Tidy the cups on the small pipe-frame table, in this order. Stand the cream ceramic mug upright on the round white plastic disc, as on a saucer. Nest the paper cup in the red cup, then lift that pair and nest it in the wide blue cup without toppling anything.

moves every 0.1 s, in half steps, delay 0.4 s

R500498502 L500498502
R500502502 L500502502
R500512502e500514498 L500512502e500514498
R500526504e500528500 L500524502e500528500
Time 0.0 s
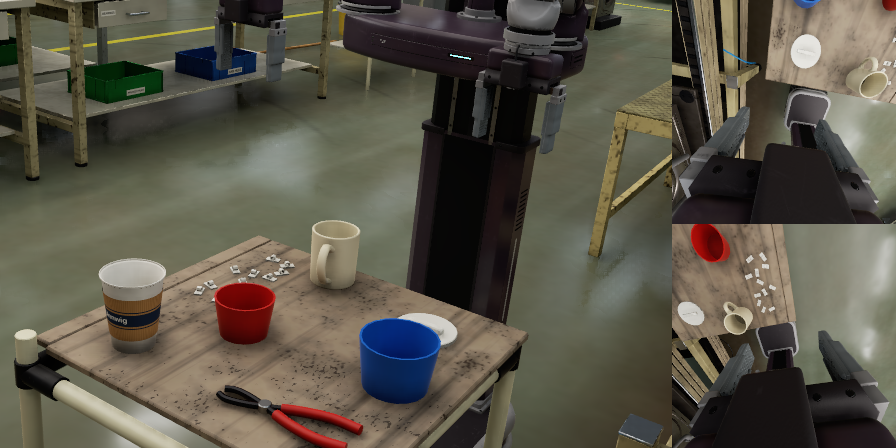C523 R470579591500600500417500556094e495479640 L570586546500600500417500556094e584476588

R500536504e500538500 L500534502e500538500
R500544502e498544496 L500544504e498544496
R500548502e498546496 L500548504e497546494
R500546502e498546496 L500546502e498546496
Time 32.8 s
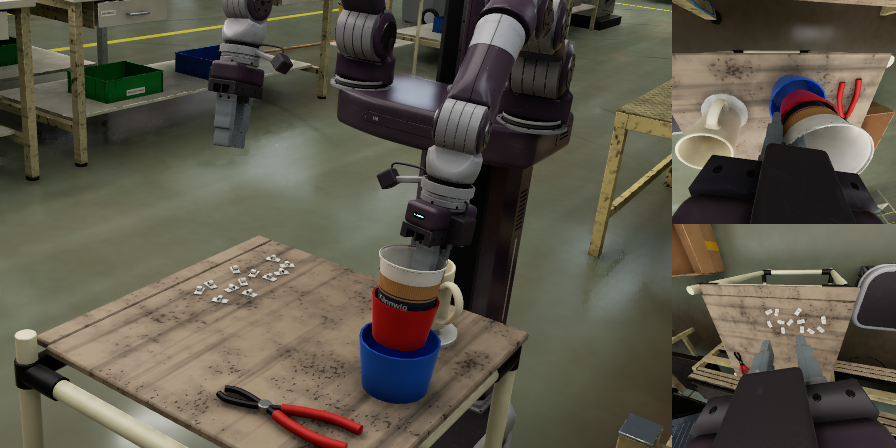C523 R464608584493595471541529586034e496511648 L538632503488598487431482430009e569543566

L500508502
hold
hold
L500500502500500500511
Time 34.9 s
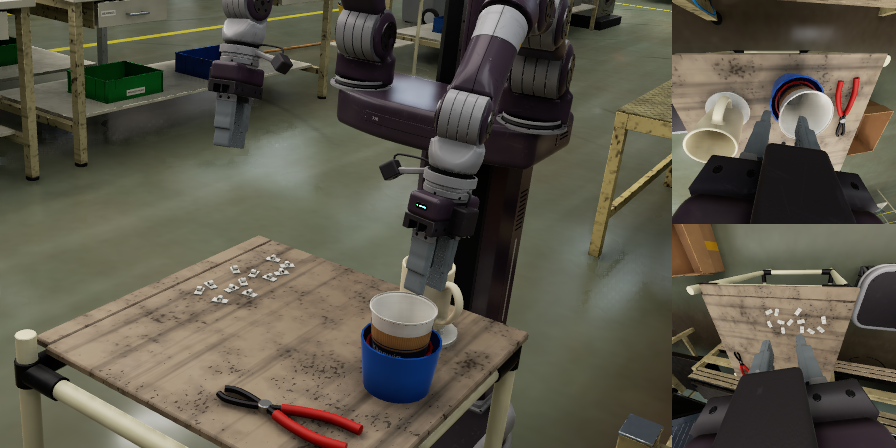C523 R464608584493596471541529587034e496511648 L540622505488598486431482430036e571535570

L516478539
L508490521
hold
hold
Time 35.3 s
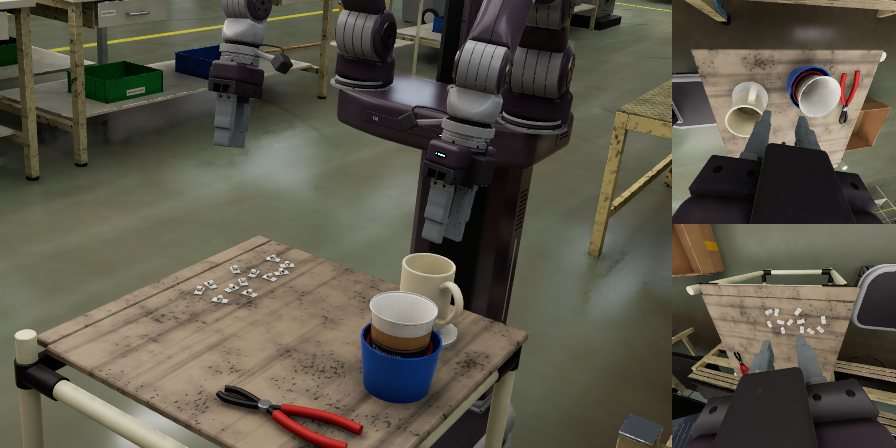C523 R464608584493595471541529587034e496511648 L545611518487598486431481430036e576521581

hold
hold
hold
hold
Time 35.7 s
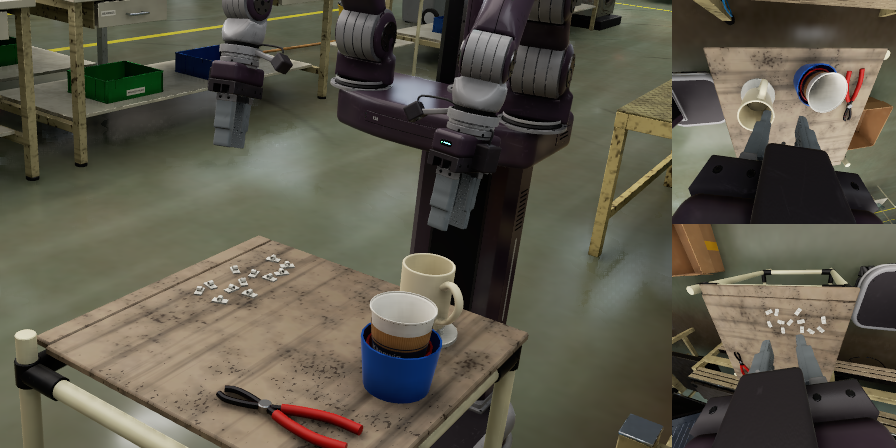C523 R464608584493595471541529587034e496511648 L546610520488598487431482430036e577519583

hold
hold
hold
hold
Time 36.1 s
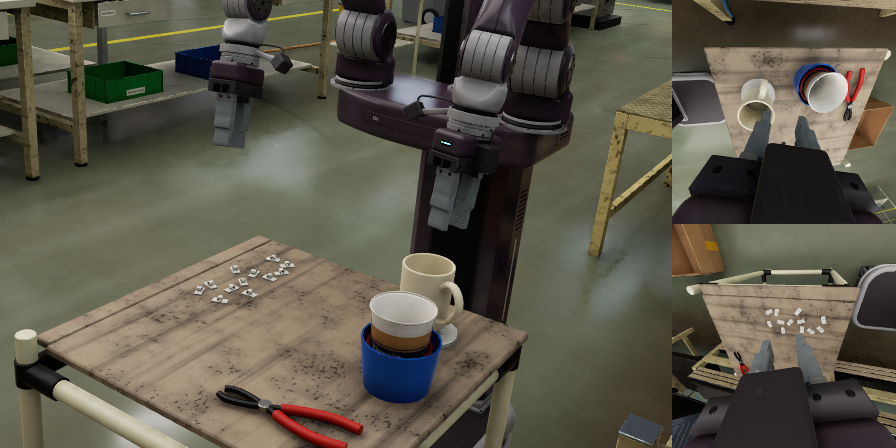C523 R464608584493595471541529586034e496511648 L546610520488598487431482430036e577519583

hold
hold
hold
hold
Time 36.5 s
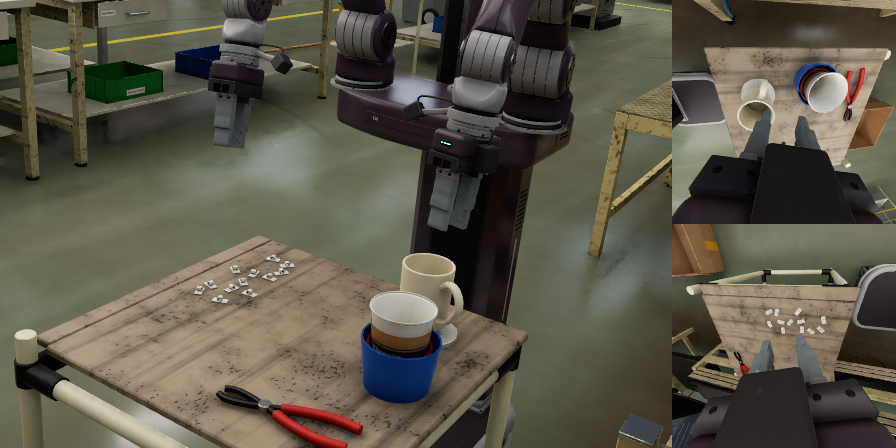C523 R464608584493595471541529587034e496511648 L546610520488598487431482430036e577519583

done
